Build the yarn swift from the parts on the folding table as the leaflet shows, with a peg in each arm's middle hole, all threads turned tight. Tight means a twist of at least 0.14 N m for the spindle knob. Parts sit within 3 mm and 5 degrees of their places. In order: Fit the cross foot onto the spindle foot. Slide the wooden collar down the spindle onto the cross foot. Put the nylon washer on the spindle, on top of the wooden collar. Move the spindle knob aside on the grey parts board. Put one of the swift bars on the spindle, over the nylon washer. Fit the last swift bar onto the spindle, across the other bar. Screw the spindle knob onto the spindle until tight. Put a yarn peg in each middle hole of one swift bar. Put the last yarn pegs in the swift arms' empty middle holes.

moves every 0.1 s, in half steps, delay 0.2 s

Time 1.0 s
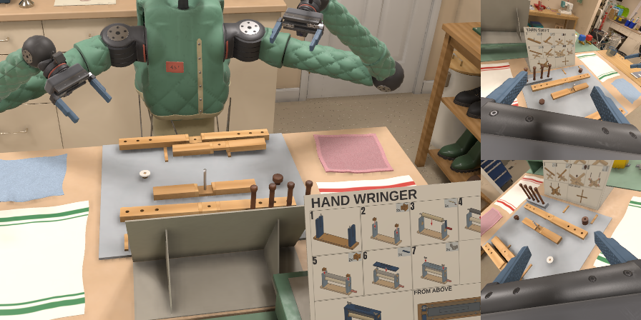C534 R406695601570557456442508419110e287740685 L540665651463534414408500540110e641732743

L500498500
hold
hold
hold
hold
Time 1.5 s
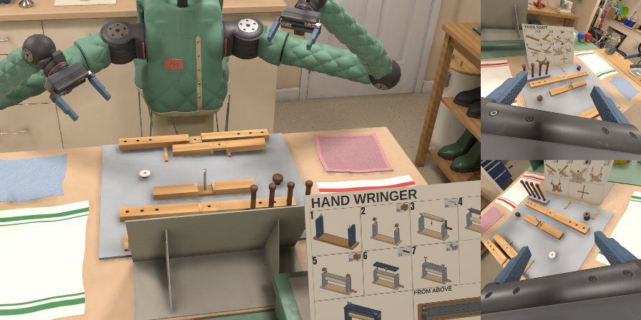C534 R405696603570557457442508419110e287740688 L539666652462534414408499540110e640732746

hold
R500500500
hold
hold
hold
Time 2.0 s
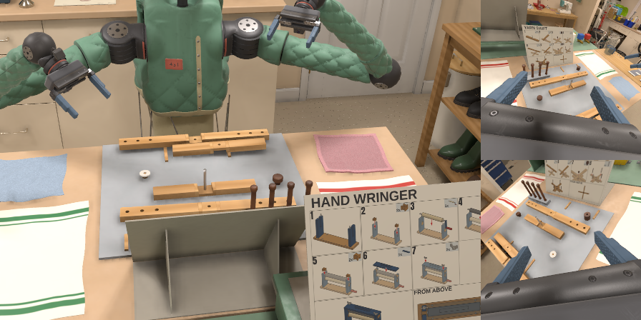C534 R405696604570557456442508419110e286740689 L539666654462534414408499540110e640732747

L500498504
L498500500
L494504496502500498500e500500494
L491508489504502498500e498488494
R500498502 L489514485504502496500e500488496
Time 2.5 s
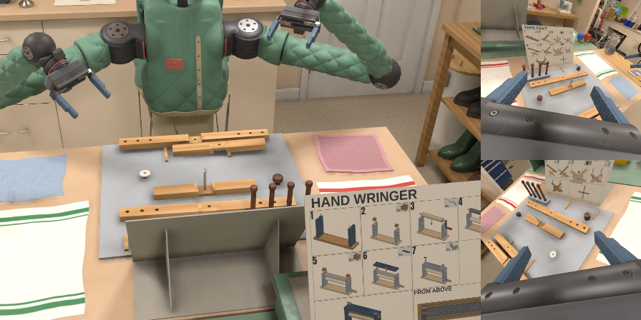C534 R405696604570557456442508419110e286740689 L539666653462534414408500540110e640731746

L487520481504502496500e500488496
L485526479506502494500e500480496
L484530475506502494500e500472498
L486534471508502495500e502470500
L490540469508502495500e500472500
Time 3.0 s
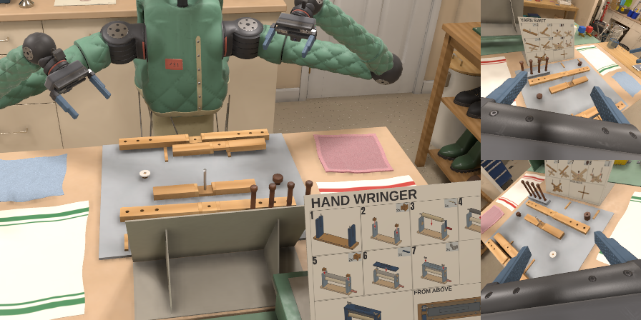C534 R405696604570557456442508419110e286740689 L535673647462540417409501542110e641725747

Re502500496 L492544469510502495500e502472502
Re502498496 L496550470510502495500e502470506
L502554470510500495500e501470508
Re511508491 L508552470510498495500e499472508
L514556473510498495500e501474508
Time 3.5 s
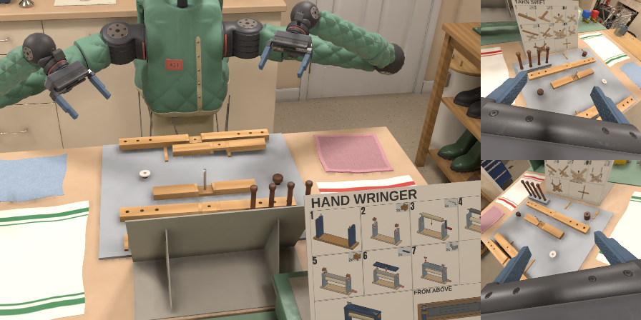C534 R405696604570557456442508419110e286739689 L534687637464551422410502543110e642716750

L518558475510498495500e499472508
L519556479510498497500e503472514
L523554481510496497500e501476510
L527550484508496497500e499480508
L527548486508496499500e499482508
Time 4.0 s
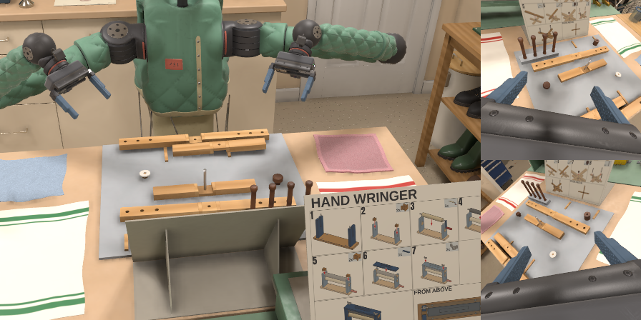C534 R405696604570557456442508419110e286740689 L538701631467558426409501541110e643709754

L525542490508496499500e501484508
L522536493506496498500e500488504
L520528495504498498500e500490504
L516522497504498500500e500492502
L512514499e498494498
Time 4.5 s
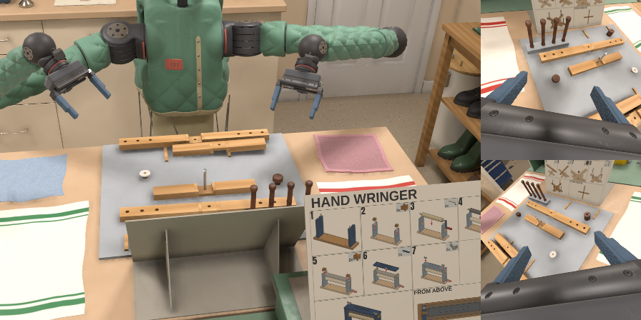C534 R405696604570557456442508419110e286740689 L544713628471563428408500538110e643705759

L506506500e498500494
hold
L500498502
hold
hold
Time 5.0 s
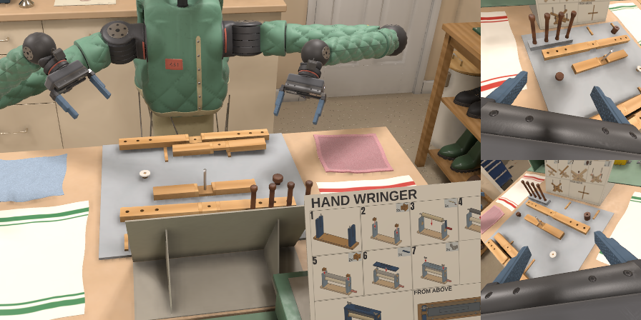C534 R405696604570557456442508419110e286740689 L546715627471564429407500538110e644704760

hold
hold
L498496504
L498494504
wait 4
R502498502
R504498502
R508500503500502502500e505490492
R512500503e502482494
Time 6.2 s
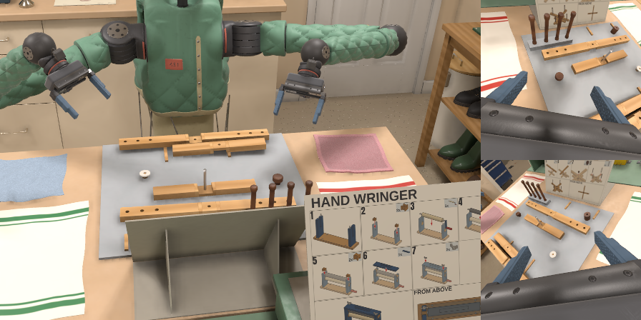C534 R405696604570557456442508419110e287740689 L546715627471564429407500538110e644704760

R514500505500502504500e500478494
R516504505500504504500e500478494
R518504503498504504500e500476494
R518504503498504504500e500468496
R516508505500506506500e498466498
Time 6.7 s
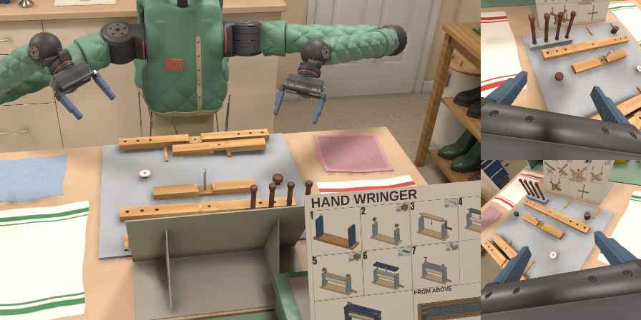C534 R409697604567559454440506420110e285733689 L546715627471564429407500538110e644705760

R514510505500506506500e496468500
R512514503500506504500e498468500 L500498504
R512514503500506504500e496468502
R508514505500508504500e494462506
R504516504500508504500e492462507
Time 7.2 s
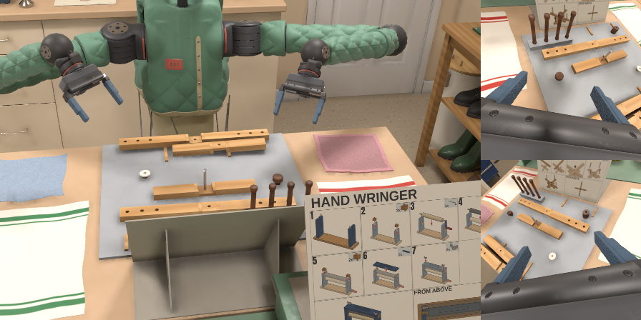C534 R413701604561562450435503424110e283723690 L546715627471564429407500538110e644704760

R500518504500508504500e493464510 Le499498492
R500520504500508504500e493466510
R496520504500508504500e493472510
R492518503500508502500e495468512
R492518505500508502500e491474513
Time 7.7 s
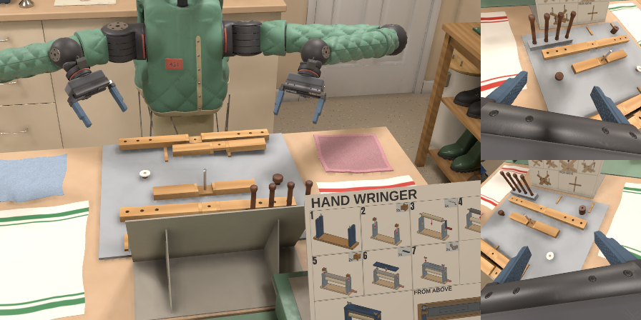C534 R414706605556563446430500428110e280713694 L546715628471564429407500538110e644704760

R490518505500508502500e493478512
R490516505500506500500e495476512
R488516503500506500500e493484512
R490514503500506500500e497482508
R490514503e498488506
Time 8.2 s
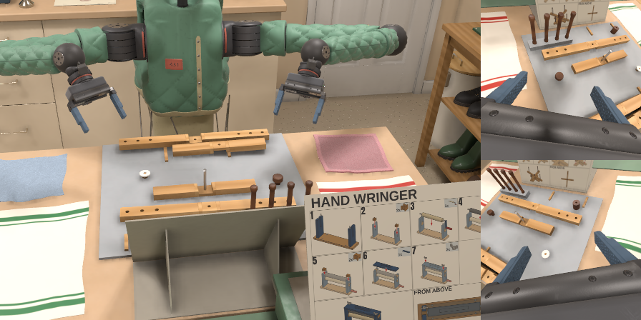C534 R411711605551564443426500433110e277707700 L546715628471564429407500538110e644704760

R492508503500504500500e498492504
R492506503e500492502
R494504504500502500500e502492500
hold
hold
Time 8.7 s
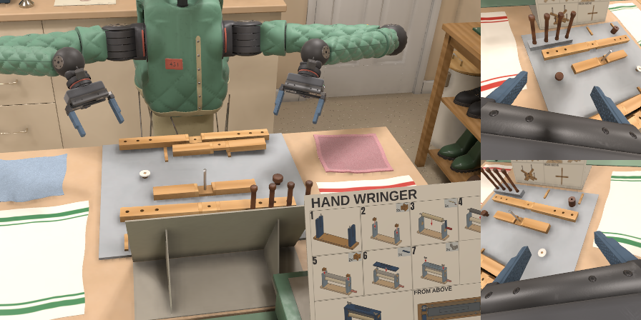C534 R409715606549564441423500436110e276704703 L546715627471564429407500538110e644704760

hold
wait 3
R500496506
R500494506
hold
hold
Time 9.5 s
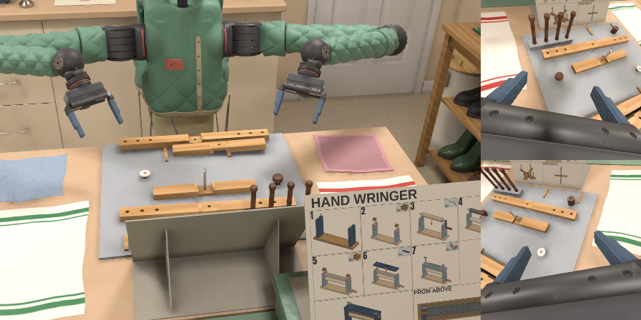C534 R409715606549564441423500436110e276704703 L546715627471564429407500538110e644704760

hold
R527510486500488500460 L479508511500512498460
R558522472500476500460 L459520519502526498460
R579534461500468500460 L446528525502534498460
R587536456500464498460 L442532528502536498460
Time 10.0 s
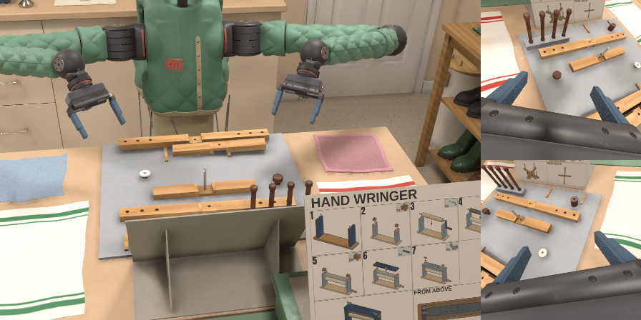C534 R415717603554564445429500430107e279704698 L542717629465565432411500546087e644705759

R589536456500462498469e561508418 L438532532502540496476
R587534457498462498500 L440530532502540496500
R587534457498462500500 L438530534502540498500
R587536455500462500500 L438532532502540498500e490506463
R585534457500464498500 L440532530502540498500
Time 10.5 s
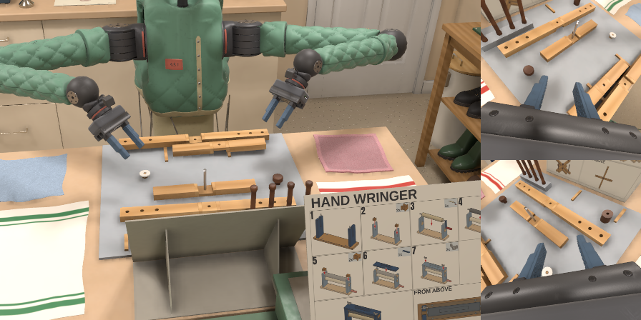C534 R438727591569564467457500410054e295707678 L526726637446567449432501574045e643708754

R585534457498462498500 L440530532502540498500
R585536457498462498500 L440532534502540498500
R583534459498462498500 L442530534502538498500
R581534459498464498500 L442530532502538498500
R579532459498466500500 L444530532502538498500
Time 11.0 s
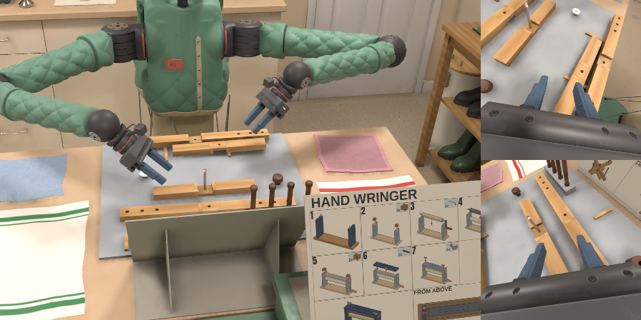C534 R461738579577563493490501400054e317717658 L510735645433569473463501593045e640710744

R564526466498472500500e602528446 L452524527502532498500
R548520477500478500500 L467516520500524498500e483506459
R521506491 L481506513500512498500
R506498500498496498500
L496496504500500500500
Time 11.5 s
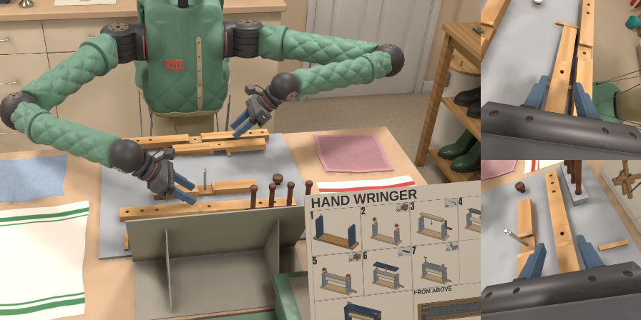C534 R476745571577563511514501401054e338723647 L500742650430571491487500599045e636712735

R498498502500500500500
L498504500
R500512500 L494526500
R500524500 L490548499
R502538500 L488558499
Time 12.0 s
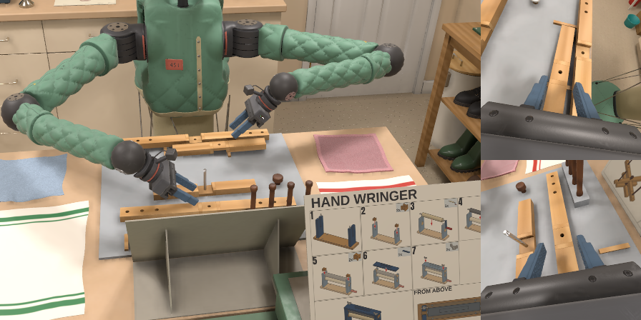C534 R476745571577563511514500401054e338724647 L500744650430571491487500599045e636713735

R504542502 L488550501
R506538504 L492528501
R504532504
R502516502
R500504502
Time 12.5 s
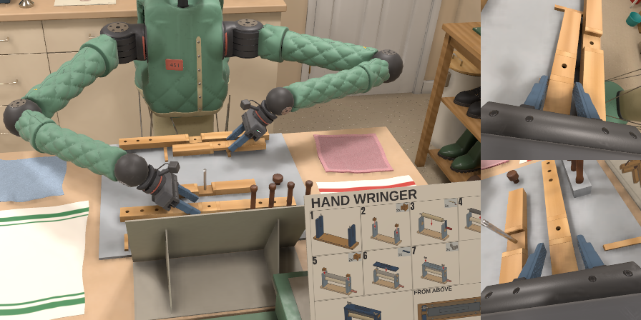C534 R478756571577563511514500401054e338729647 L498754650430571491487500599045e636717733

hold
R498498502500500500460 L498498502500500500460
R498496502500500500460 L498498502500500500460
R498496502500500500460 L498498502500500500460
R498496502498500500490 L498498502500500500490
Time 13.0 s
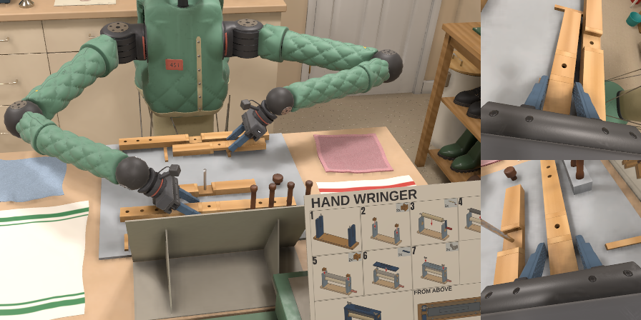C534 R478757571577563511514500401040e339730647 L498754650430571491487500599040e636717733

R498496502498500500490 L498498502500500500490
R498496502500500500490 L498498502500500500490
hold
hold
hold
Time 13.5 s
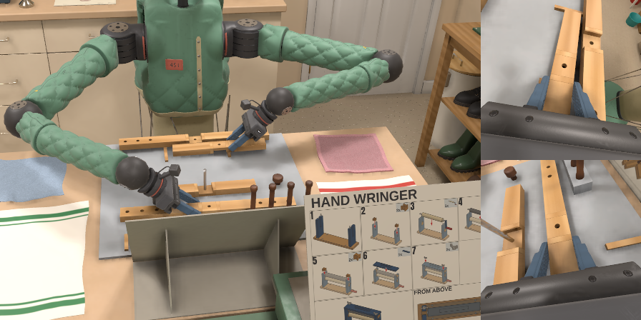C534 R478757571577563511514500401040e339730647 L498754650429570491487500599040e636718734

hold
hold
hold
R496496502
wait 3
R498486502
R498474502
R498456502
R498440502 L498496502
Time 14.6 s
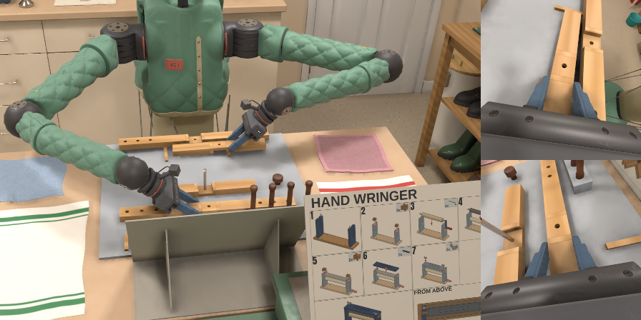C534 R478756571577563511514500401040e339729647 L498754650429570491487500599040e636718734

R496420504e512466493 L498488502
R491402509 L498476502
R481396523500502498500 L498458502
R470402534500504498500 L498446502498498500500
R459424542500516498500 L494440496498486500500
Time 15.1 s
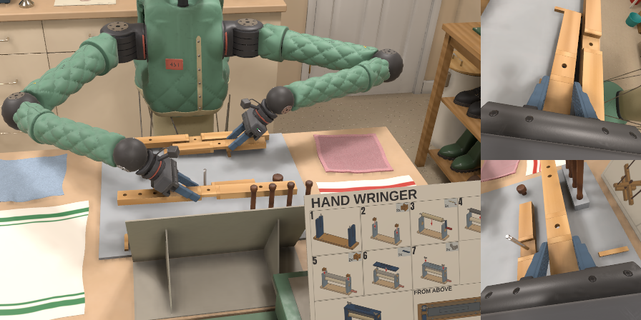C534 R477737572577563511514500401040e337719647 L498752650430571491487500599040e636716733

R453446545500530498500 L493446488500472502500e494468496
R447468553500536498500e421466545 L491452481500464502500e496466498
R440476560500536500500e418464553 L491454477498462502500
R434484564500536500500 L490460475498464500500
R428496566502536500500 L488464471498462500500
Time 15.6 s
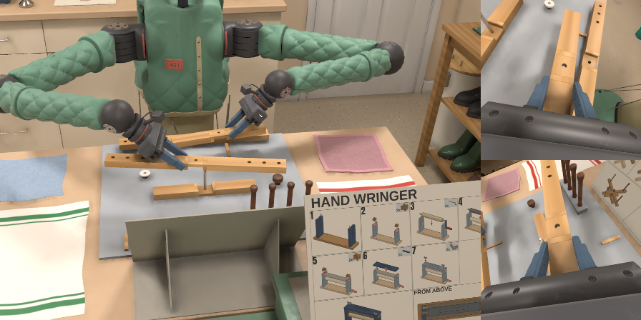C534 R465723583578563492491500400040e317708659 L497739647433570476467500594040e635707734

R420498559502536498500 L486470467498462502500
R417496551500536498500 L486474467498462502500
R411496542500536500500 L484478465500462502500
R408496534500536500500e438492568 L484482461500462500500
R406498524502536500500 L483488459498462500500
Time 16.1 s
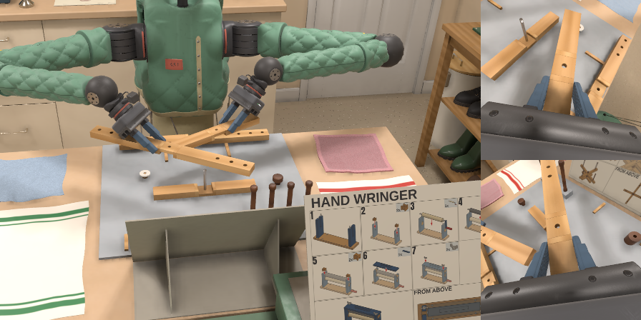C534 R445722598570562466457500410040e294703679 L494731638445569454436501577040e631699728

R401496516502538500500 L481492457498460502500e462478441
R399496506500536500500 L481496455498462502500
R398498501498536500500 L483496455498462500500
R406502500500536500500 L483498455500462500500
R414506499500536500500e475508541 L483500457498462502500
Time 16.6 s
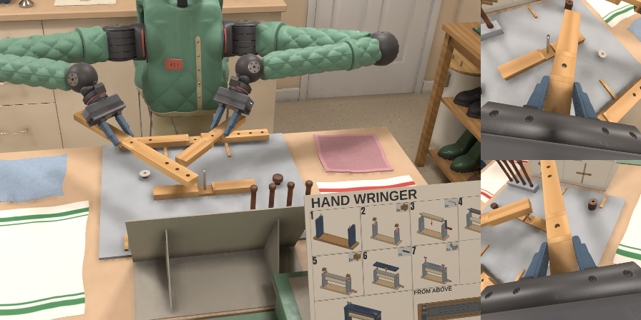C534 R416722602553563443427500432040e279704697 L489729625466569436412501547040e622693713

R422516499500536500500 L485502457498462502500
R428524499500534500500 L487504457498462500500e440490434
R448536501500528500500 L483504457500462500500e436486434
R472538500498520500500 L483506457498462500500e430490433
R490524501498512500500 L483508457498462502500e430496435
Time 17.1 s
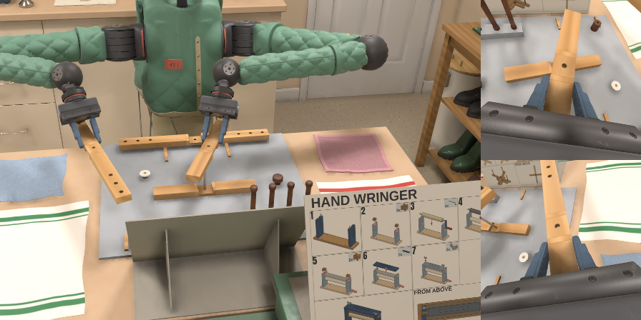C534 R397727601534563431410501457040e273707708 L484730614488568428402501518040e607690697

L484510461498464502500e434498442
L488508469498470500500
R504494504 L493504480498478500500
L497498492500488500500
hold
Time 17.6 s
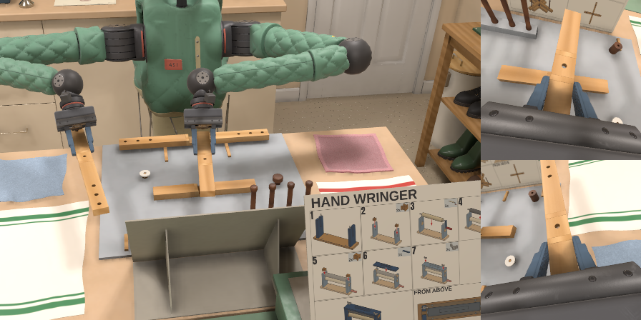C534 R394732601529563428407501463040e273708708 L480733603510567427401500486040e593688685

L502496502
hold
L502496502498500500500
hold
R502496502
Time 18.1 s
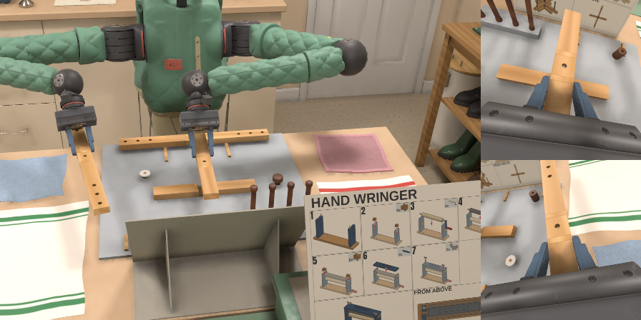C534 R394732601529563428407501463040e273708708 L480734602513568427401500483040e591688684

R504496502
hold
R504496502
hold
hold
L502512502500500500500
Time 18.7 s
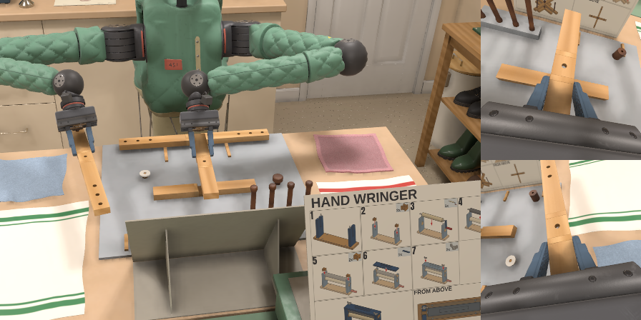C534 R395732601529563428407501463040e273708708 L480733602513567427401500483040e592688684

L502524502
L502520502
hold
hold
hold
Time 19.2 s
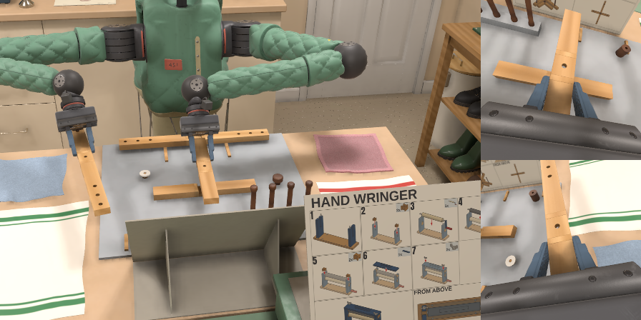C534 R395732601529563428407501463040e273708708 L480738602513568428401500483040e592690683

hold
hold
L504496502
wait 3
L502502502
L502508502500500502500
L504510502
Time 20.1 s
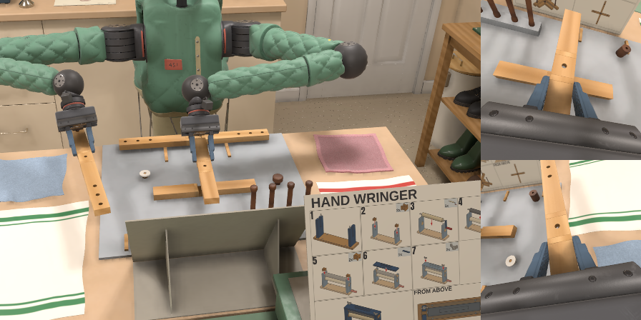C534 R395732601529563428407501463040e273708708 L480738602513568427401500483040e592690683

L504504502
L502500504
L500498504
hold
L502498502
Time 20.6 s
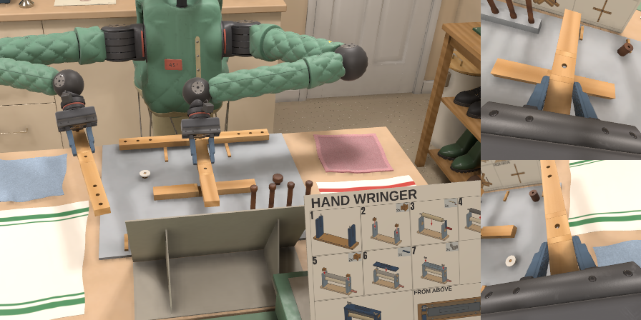C534 R395732601529563428407501463040e273708708 L480740602512568428401500483040e592692683

L502500502
L500500504
L500498504
L502498502
hold
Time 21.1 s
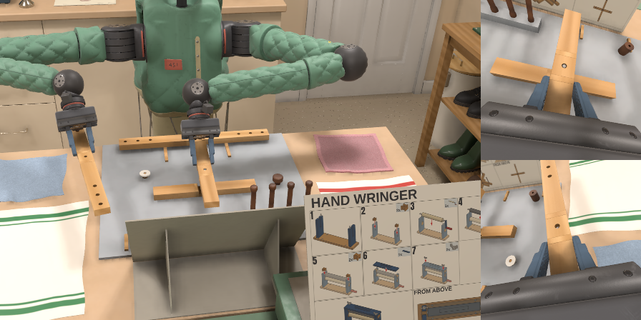C534 R395732601529563428407501463040e273708708 L480740602512568428401500483040e592692683

hold
hold
L502526504e495516492
L502554504e497530490
L502562502e495538488
L502550502e497534490
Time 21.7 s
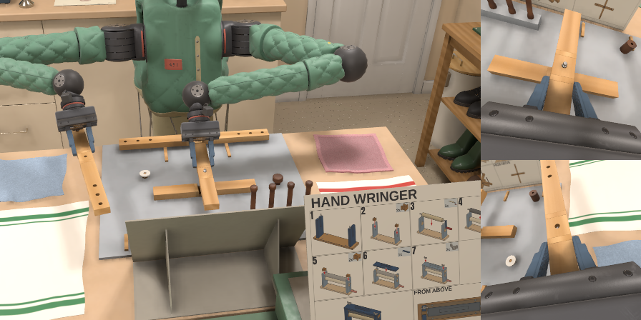C534 R395732601529563428407501463040e273708708 L480746602512568428401500483040e592694682

L502534502
L502526504
L502510502
hold
L502498502
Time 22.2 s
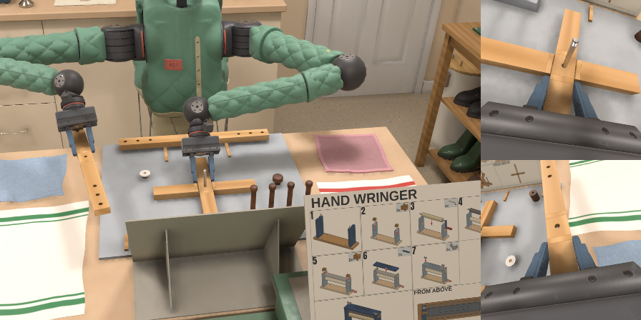C534 R395732601529563428407501463040e273708708 L480756602512568428401500483040e592700681

hold
L500498502500500500514
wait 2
L502498502
L502496502
L502488506
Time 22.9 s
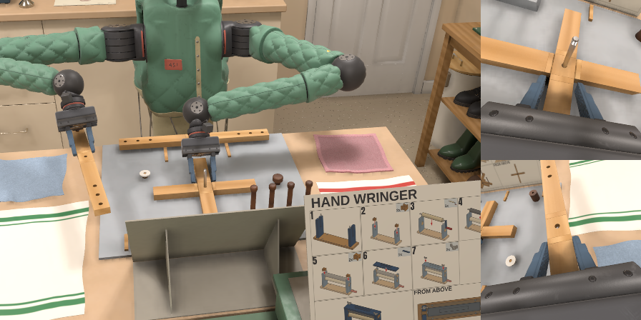C534 R395732601529563428407501463040e273708708 L480756602512568428401500483054e592700681

L501476508
L499462510
L495450510500502500493e494478500
L470448494498512500500e484474493
L441456476498522500500
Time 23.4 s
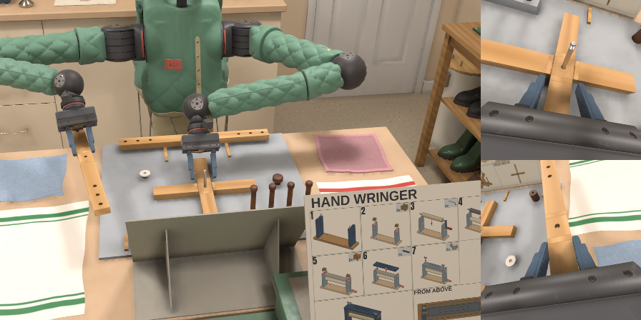C534 R395732601529563428407501463040e273708708 L480751603512568428401500483054e592696682

L414470460498532502500
L401484454496536502500e448510463
L401494442496536502500e442514460
L408494432496534502500e438516460
L423496419496534502500e444524464
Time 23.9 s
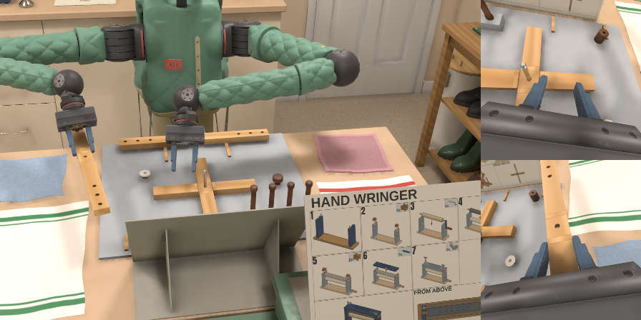C534 R395733601529563428407501463040e273708707 L460743594494567426400499507047e581694675

L440496410496534502500e450526469
L456498403494536502500e458528473
L464496398494538504500e459526475
L475496396496538504500
L483496397496536502500
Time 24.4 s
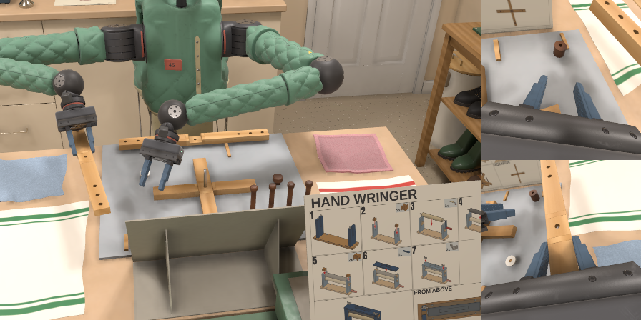C534 R395732601529563428407501463040e273708707 L443743571471564429407500538047e570698668

L490496409494530502500
L496494434496520502500
L500496466498510502500
hold
hold
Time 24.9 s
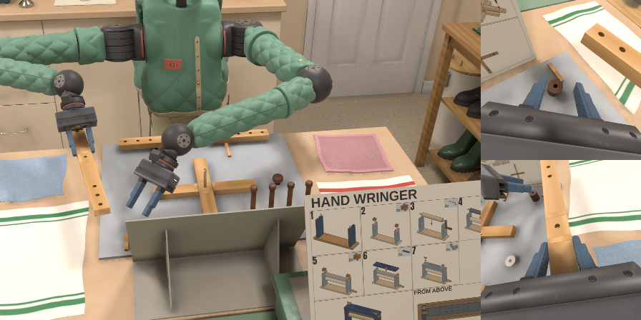C534 R395733601529563428407501463040e273708708 L438743548453562438420500560047e562703664

hold
L500516500e484514493
L498536498
L496546496
L496544498
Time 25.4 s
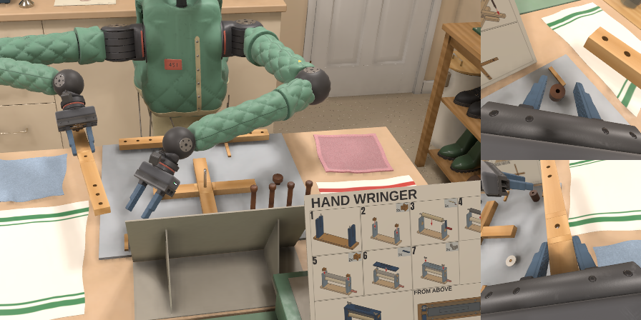C534 R395732601529563428407501463040e273708708 L438746547452562437420499560047e561705664

L498538500
L498530500
L498514502
L500504504
hold
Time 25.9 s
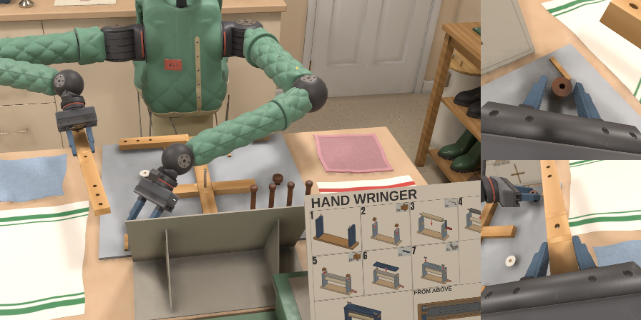C534 R395732601529563428407501463040e273708708 L437756546452562437420499560047e560710663

L504496502498500500460
L502496502498500500460
L502496502500500500460
hold
hold
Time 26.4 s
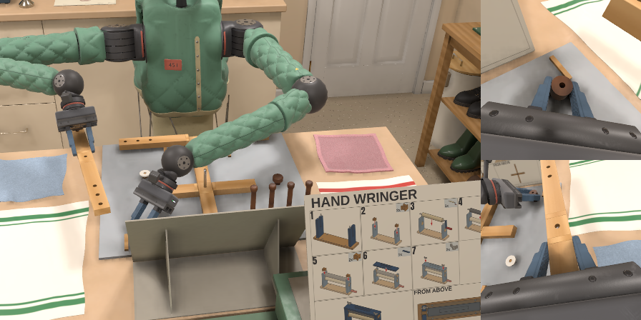C534 R395732601529563428407501463040e273708708 L437757546452561437420500560031e560711663

hold
L502488504
L502476504
L502458502e484482495
L504444506e488476497
L519434523500498500500
